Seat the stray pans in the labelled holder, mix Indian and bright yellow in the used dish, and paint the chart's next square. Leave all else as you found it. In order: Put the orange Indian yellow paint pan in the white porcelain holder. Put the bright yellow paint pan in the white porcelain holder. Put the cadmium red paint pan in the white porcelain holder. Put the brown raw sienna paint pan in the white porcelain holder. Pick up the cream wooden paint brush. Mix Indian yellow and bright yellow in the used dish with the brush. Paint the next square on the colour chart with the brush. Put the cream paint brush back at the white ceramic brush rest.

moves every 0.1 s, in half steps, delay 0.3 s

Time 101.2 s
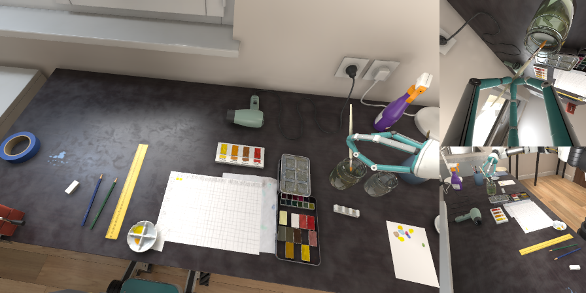C559 R592630332442550565426500433001t500492698i502506697m495505697e579584212

R513502511
R528498525
R526496524
R510496510
R483494487
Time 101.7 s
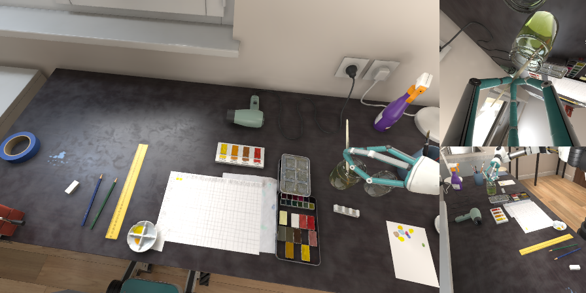C559 R593635330442550565425500433001t500492698i502506697m495505697e579584212

R467494471e493508467
R468496472
R483498487
R508498509
R527498526
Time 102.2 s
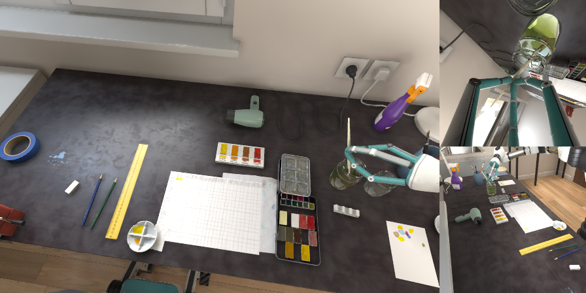C559 R592635329442550565425500433001t500492698i502506697m495505697e579585209

R526496524
R511496512
R485496486
R466494469
R467496471
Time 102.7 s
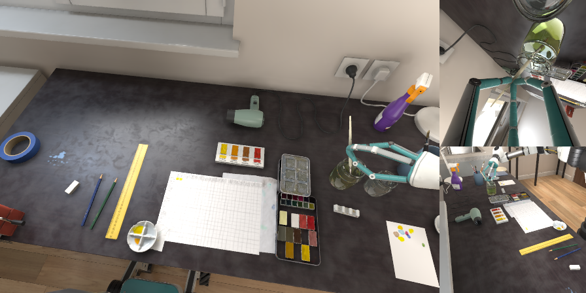C559 R595636332442550565426500433001t500492698i502506697m495505697e579585215

R482494485
R509498511
R528498528
R526498524
R510496510
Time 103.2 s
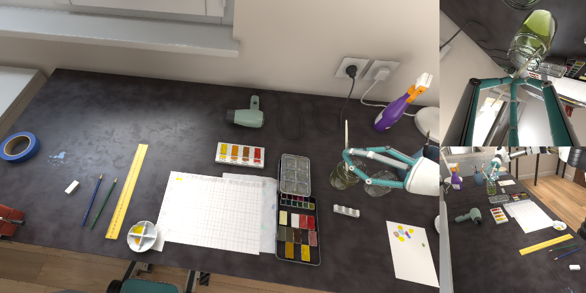C559 R592635329442550565425500433001t500492698i502506697m495505697e579585210

R485496486
R467494471
R468496472
R482496485
R509496508
